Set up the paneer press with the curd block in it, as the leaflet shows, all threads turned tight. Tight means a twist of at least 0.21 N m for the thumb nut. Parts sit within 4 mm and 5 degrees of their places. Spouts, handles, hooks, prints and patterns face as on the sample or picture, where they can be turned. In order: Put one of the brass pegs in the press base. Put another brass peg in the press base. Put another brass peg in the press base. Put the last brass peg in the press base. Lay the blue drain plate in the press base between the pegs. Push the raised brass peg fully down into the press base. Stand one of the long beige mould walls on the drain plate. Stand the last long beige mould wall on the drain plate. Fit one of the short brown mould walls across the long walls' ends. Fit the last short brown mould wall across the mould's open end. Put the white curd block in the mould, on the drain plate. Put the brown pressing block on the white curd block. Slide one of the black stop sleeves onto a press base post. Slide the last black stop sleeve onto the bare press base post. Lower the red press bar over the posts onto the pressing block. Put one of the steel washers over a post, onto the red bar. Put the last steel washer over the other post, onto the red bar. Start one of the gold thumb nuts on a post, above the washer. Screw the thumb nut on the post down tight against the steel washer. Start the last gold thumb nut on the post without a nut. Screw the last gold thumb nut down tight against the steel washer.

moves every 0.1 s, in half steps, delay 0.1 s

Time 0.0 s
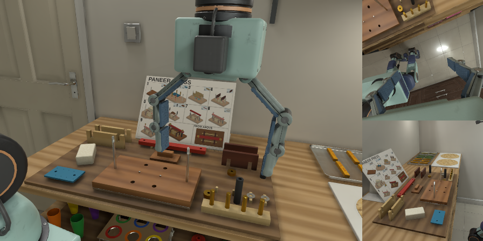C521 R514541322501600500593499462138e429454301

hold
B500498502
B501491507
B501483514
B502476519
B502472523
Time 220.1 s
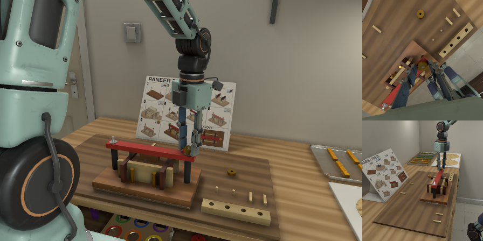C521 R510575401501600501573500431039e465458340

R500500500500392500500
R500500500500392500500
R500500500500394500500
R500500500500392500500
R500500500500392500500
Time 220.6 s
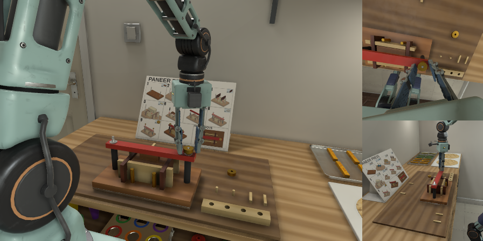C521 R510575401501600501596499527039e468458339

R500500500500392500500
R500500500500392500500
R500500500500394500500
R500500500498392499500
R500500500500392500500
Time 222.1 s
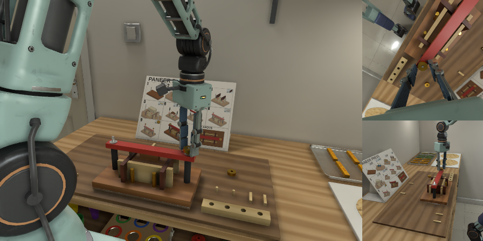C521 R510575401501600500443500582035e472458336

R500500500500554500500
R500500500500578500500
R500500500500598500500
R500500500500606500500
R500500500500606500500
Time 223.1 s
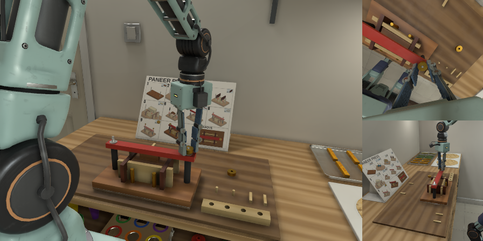C521 R510575401501600501589499545029e469458338

R499498502500610500500
R499498502500608500500
R502498501500606500500
R502498501500606500500
R502498501500608500500
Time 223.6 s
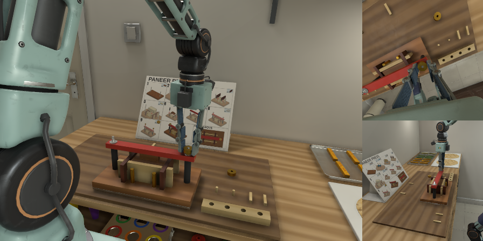C521 R510575401501600500585500447029e466458340

R502498501501608498500
R502498501501608498500
R502498501500608500500
R502498501500608500500
R502498501500608500500
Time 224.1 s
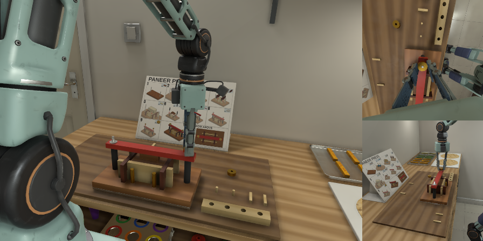C521 R510575401500600500499500400029e464458342

R502498501500610500500
R502498501500608500500
R502498501500608500500
R502498501500608500500
R500500500500490500500
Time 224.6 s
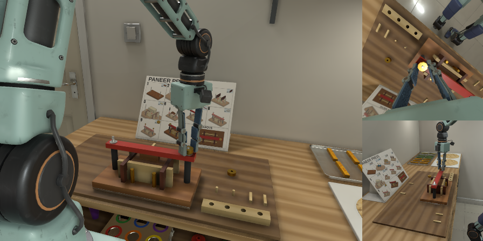C521 R510576400500600501414500449029e461459344

R499500502
hold
hold
hold
R500500500500502500490
R500500500500506500500
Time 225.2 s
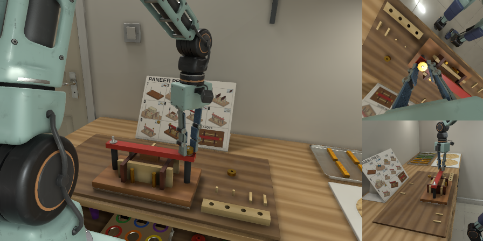C521 R510576401500600501423501436029e461459344

R500500500500514500500
R500500500500520500500
R500500500500524500500
R500500500500524500500
R500500500500516500500
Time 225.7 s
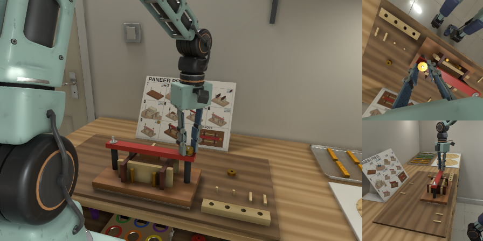C521 R510576401500600501414501448028e461459344

R500500500500508500500
hold
hold
R500498500500504500513
hold
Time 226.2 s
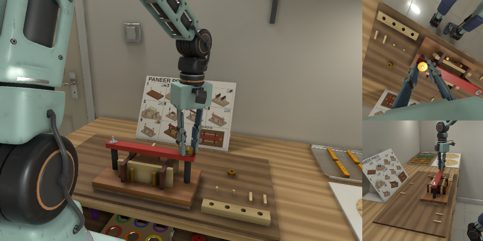C521 R510576401500600501412501452028e461459344

hold
R500500500500500500500
hold
hold
R500486500
R500472500
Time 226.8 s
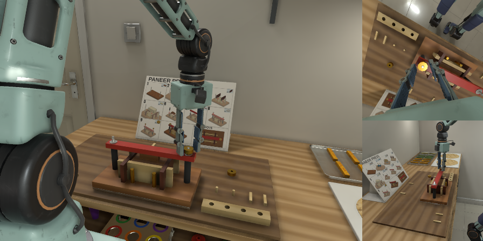C521 R510575401500600501412501453041e460459344

R504468502500498500500
R511472506500496500500
R532484517500488500500
R555492529500478500500
R580498545500468500500
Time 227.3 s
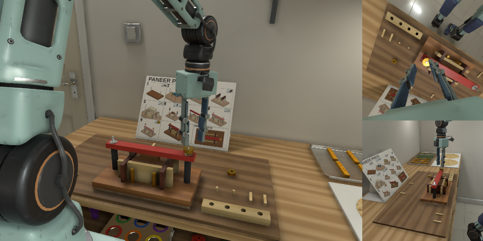C521 R515568403500600501415501447041e461459343

R596506553500460500500
R596528550500460500500
R588552548501464498500
R570578539501472498500
R552596530501478498500
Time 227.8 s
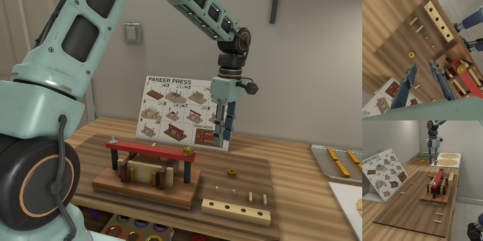C521 R539576416500600500438500422041e476471361

R542600524501482498500
R534590520502486496500
R525568513504490497500
R514540507503494499500
R505518503
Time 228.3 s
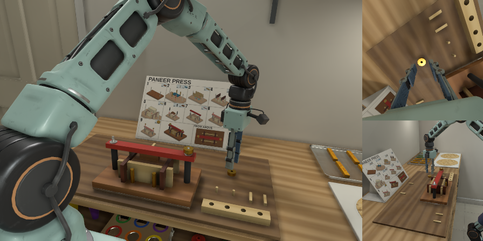C521 R548599421500600500449500414041e488486372

hold
hold
R500498500
hold
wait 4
R500514500
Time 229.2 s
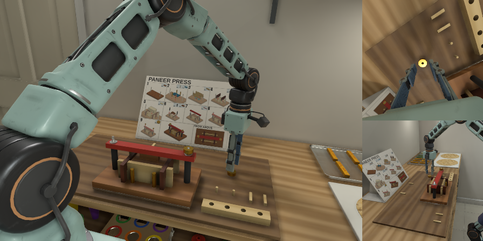C521 R549600422501600500450500414041e489487373

R501528498
R501534498
R500530500
R500518500
hold
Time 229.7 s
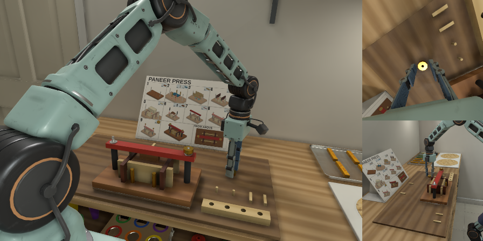C521 R549606422500600500450500414041e490490375

hold
R500500500500500500460
R500500500500500500460
R500500500500500500461
hold
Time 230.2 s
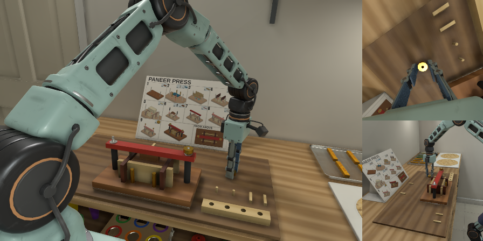C521 R549607422500600500450500414029e490491375

hold
hold
hold
hold
R500486500
R497470501500498500500
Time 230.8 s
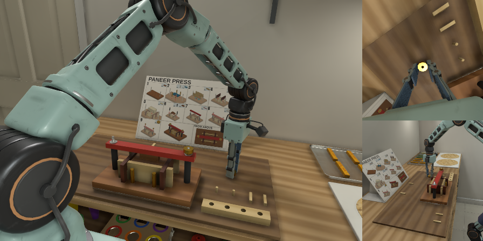C521 R549607422500600500450500414028e490491375

R489454499500492500500
R476440499500482500500
R456426497500466500500
R438418497500452500500
R429414497499446502500
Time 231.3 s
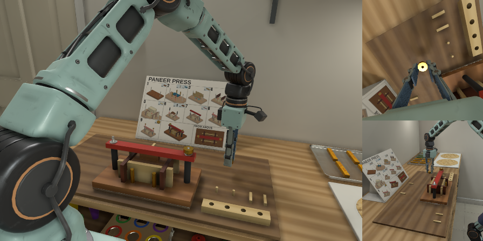C521 R544593422501600501463501407028e485482370

R429414497497444501500
R428416496497444501500
R423422496499440502500
R420440494499436502500
R417460495499434502500
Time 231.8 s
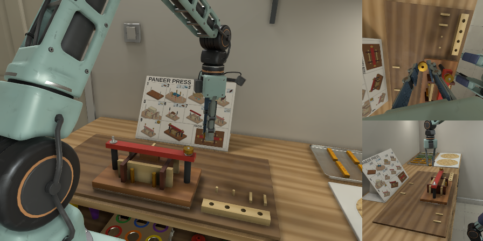C521 R524571420501600501516501401028e473467356

R414480495499434502500
R414494495499434502500
R416500496500434500500
R416500496500434500500
R414500495499434502500
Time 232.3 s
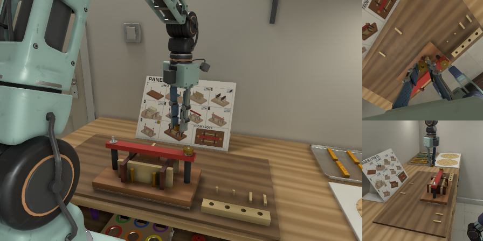C521 R500565419501600501572500430028e465460346

R414500495499432502500
R414498495500434500500
R415498494500434500500
R415500494499434502500
R416500496499434502500
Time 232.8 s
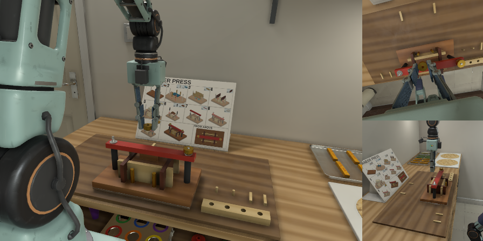C521 R477565418501600501599499487028e459457340

R416500496500436500500
R420502494500438500500
R437504496499450502500
R454506498499462502500
R476510499499480502500
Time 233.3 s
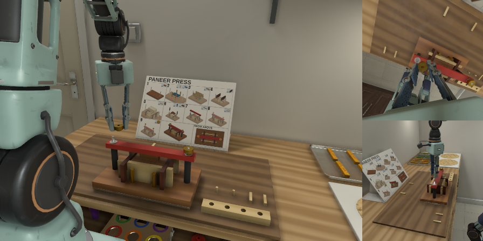C521 R455566417501600501590499544028e455456337

R489514499500494500500
hold
R500502500500500500500
hold
hold
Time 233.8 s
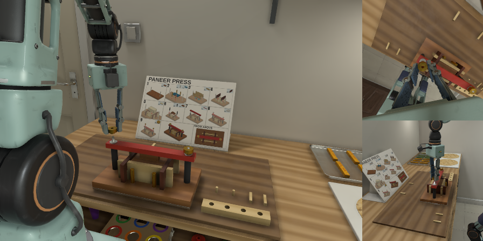C521 R451568417501600501585499552028e455457338

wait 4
R500502500
R500508500
R500512500
R499510502
R500508500
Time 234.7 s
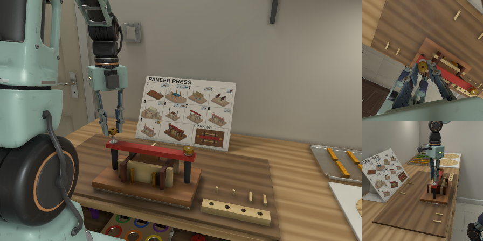C521 R451569417501600501585499552028e455457339

R500508500
R500510500
R500510500
R500510500
R500508500
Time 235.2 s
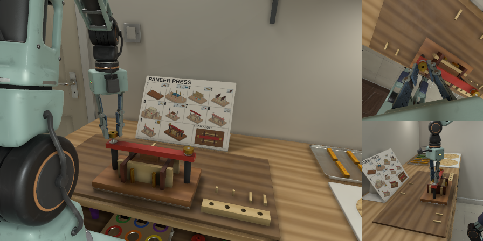C521 R451572417501600501585499552028e455457341

R500508500
R500510500
R500510500
R500500500
hold
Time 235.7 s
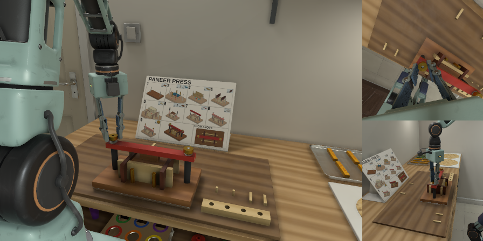C521 R451574417501600501585499552028e456458342

hold
hold
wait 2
R502500501500500500507
R502500501500506500500
R502500501500516500500
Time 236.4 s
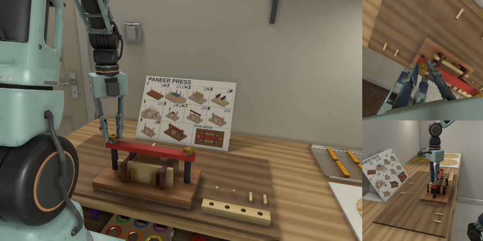C521 R451574417501600501585499552029e456458342

R500500500500532500500
R500500500500550500500
R500500500500572500500
R500500500500590500500
R500500500502596501500
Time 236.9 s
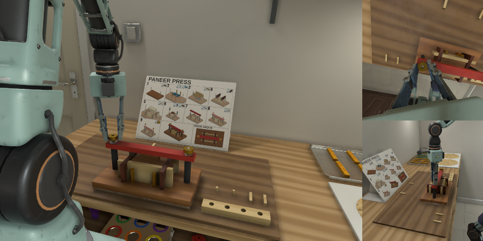C521 R451574417501600500599499515029e455458342

R500500500503598499500
R500500500500598500500
R500500500500598500500
R500500500500598500500
R500500500500598500500
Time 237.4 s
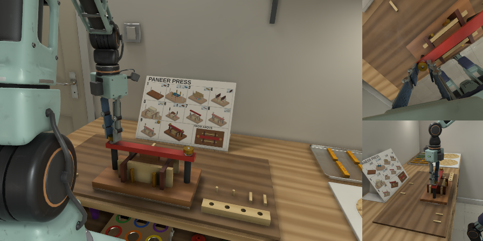C521 R452574417501600501571500430029e452458342

R500500500500598500500
R499500502502600501500
R499500502500598500500
R499500502500598500500
R499500502503598499500
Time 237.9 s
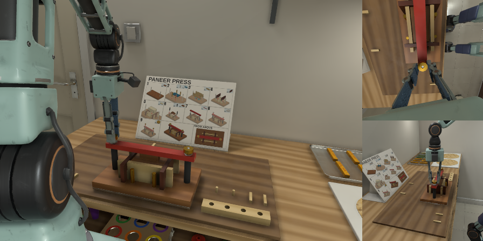C521 R452574417500600500486500401029e450458342

R499500502503598499500
R499500502500598500500
R499500502500596500500
R499498502501580498500
R499500502503560499510
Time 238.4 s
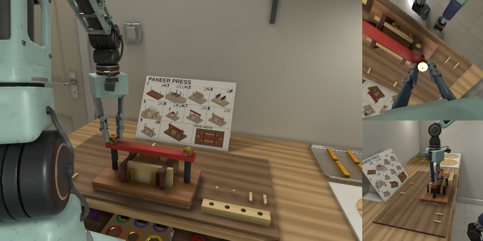C521 R452574416501600500412501452029e447458342

R499500502502526501500
R499500502500494500500
R500500500498468499500
R500500500500446500500
R500500500500420500500
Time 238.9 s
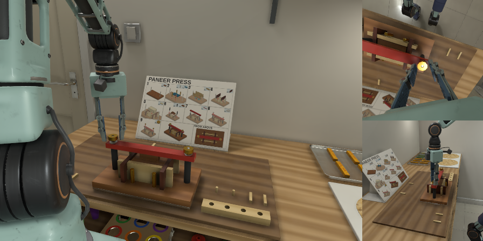C521 R451574417501600501406501465039e447458342

R501500498500400500500
R500500500500394500500
R500500500500394500500
R500500500500392500500
R500500500498392499500
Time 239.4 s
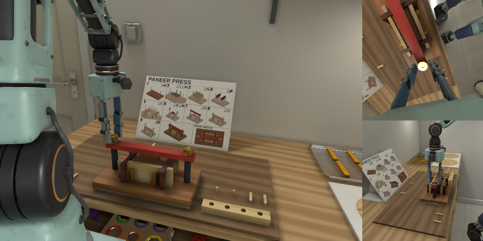C521 R451574417501600501468501405039e449458341

R500500500498392499500
R500500500500390500500
R500500500499392502500
R500500500497392501500
R500502500500392500500
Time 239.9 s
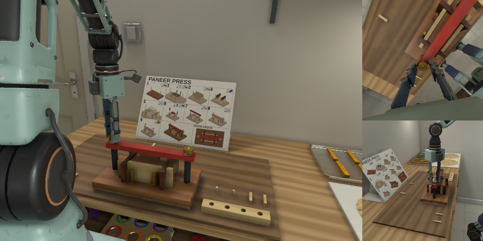C521 R451574417501600501565500424039e452458342

R500500500500390500500
R501498498500392500500
R500500500500392500500
R500502500500392500500
R500500500498390499500
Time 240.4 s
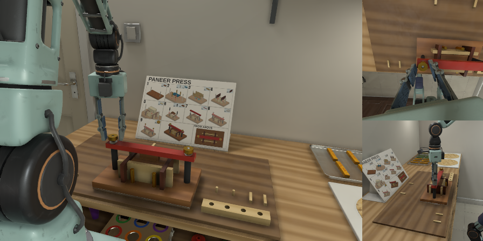C521 R451574417501600501599499516039e455458341

R500500500498392499500
R500500500500392500500
R500500500500392500500
R500500500500394500500
R500500500500392500500
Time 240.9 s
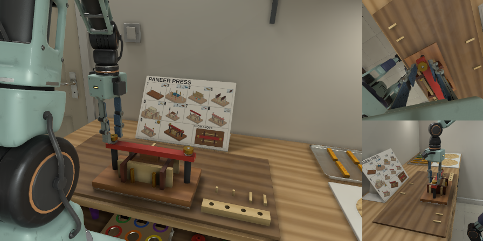C521 R451574417501600501537499593039e457458342

R500500500500390500500
R500500500498390499500
R500500500498392499500
R500500500499394502500
R500500500499396502500
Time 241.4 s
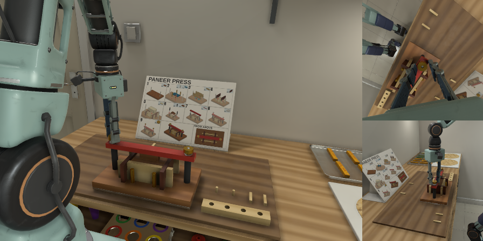C521 R451574417501600501440500580039e460458342

R500500500500412500500
R500500500500434500500
R500500500500464500500
hold
hold
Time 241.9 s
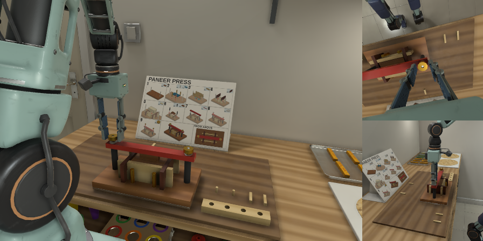C521 R452574417501600501402501522039e463459342

R500500500500508500487
R500502500500516500500
R500500500500534500500
R500500500500554500500
R500500500500578500500
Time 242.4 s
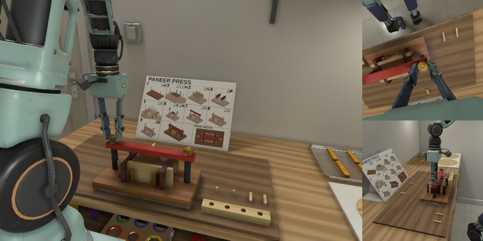C521 R452574417501600501406501534029e463459342

R498500499500598500496
R498500499500608500500
R498500499500610500500
R497500501501608498500
R497500501501608498500
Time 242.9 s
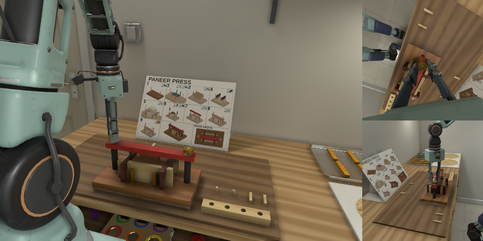C521 R452574417501600500468500595029e460458342

R497500501502608501500
R499500502502608501500
R499500502502608501500
R499500502502608501500
R499500502503608499500
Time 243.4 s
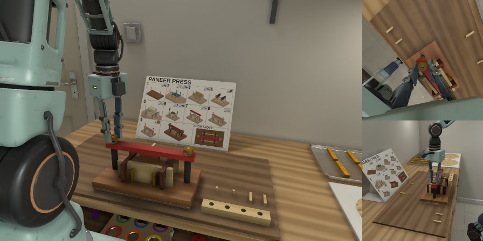C521 R452574416501600500564499576029e456458342

R498500504501610498500
R498500504500608500500
R499500502502608501500
R499500502503608499500
R499500502501608498500
